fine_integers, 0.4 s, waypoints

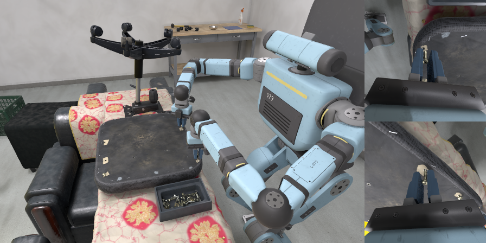R 523 -209 109, 0 0 -100, -81 58 0, 11. L 515 54 116, 2 0 -100, 99 -14 2, 12. Camera 748 767 753, -19 -82 -54, -97 23 0
52298,-20888,10937,14309,-27944,-61,1149,51531,5357,11595,23654,20457,195,1182

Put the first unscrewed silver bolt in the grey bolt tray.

52282,-20882,10945,14306,-27947,-55,12,55171,9707,13983,26728,11614,4479,0
